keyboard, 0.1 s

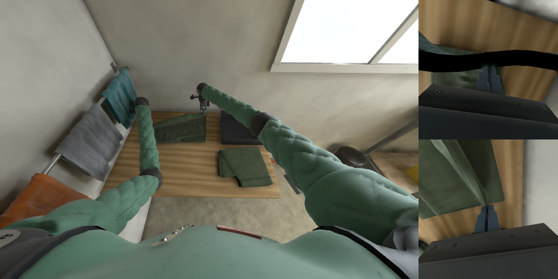R -41 741 839, 0 100 4, 0 -4 100, 4. L -473 768 729, -22 98 3, 1 -3 100, 5. Base. Head 0 52. Camera 1605, 0 79 61, 100 0 0

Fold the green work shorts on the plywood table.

R> a1 f9 w1 x4 L> f5 w1 k1
